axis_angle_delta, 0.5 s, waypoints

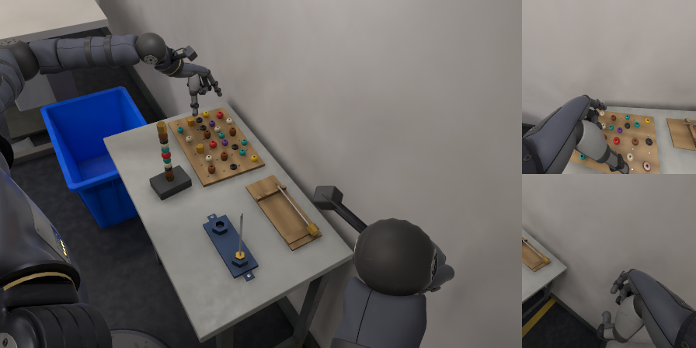R 479 -391 385, 0 0 -100, 100 0 0, 21, tips 16 22 106, 17 73 107, 6 44 74, -10 40 66, -22 39 59. L 614 302 208, 9 -38 -92, -93 -36 6, 72, tips 15 12 123, 15 -105 124, 6 -43 74, -10 -40 66, -21 -39 60. Base. Camera 143 -465 895, 45 50 -74, 78 -62 6

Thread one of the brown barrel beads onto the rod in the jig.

right position: -0.1 0.0 0.0; gripper: 2.1; thumb: 0.0 0.1 0.0; index: 0.1 0.0 0.0; middle: 0.0 0.0 -0.1; ring: 0.0 0.0 -0.1; little: 0.1 -0.1 0.0
left position: 2.2 -5.1 -5.3; rotation: 0.56 -0.76 -0.33 3.9; gripper: 7.2; thumb: 0.0 0.0 0.0; index: 0.0 0.0 0.1; middle: 0.0 0.0 0.0; ring: 0.0 0.0 0.0; little: 0.1 0.0 0.1
